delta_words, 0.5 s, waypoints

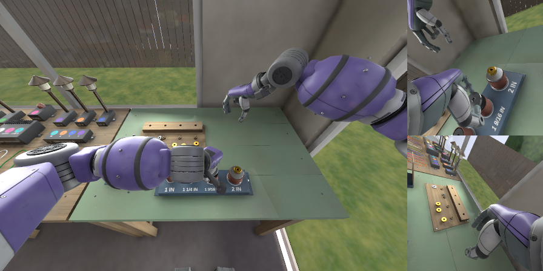R 114 324 398, -1 100 1, -65 -1 76, 48, tips 15 15 124, 24 78 125, 6 79 125, -10 40 66. L 31 443 228, 0 100 0, -50 0 -87, 20, tips 17 -23 107, 17 -70 107, 6 -45 63, -10 -43 56. Base. Head 0 48. Camera 527, 0 74 67, 100 0 0

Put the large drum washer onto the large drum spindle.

R left 1 down 1 tipaway 0t499501500i500499500m500499500r500500499 L down 10 tipaway 0 close 15t499496499i501505499m500500500r500500500 B500500500 E502499
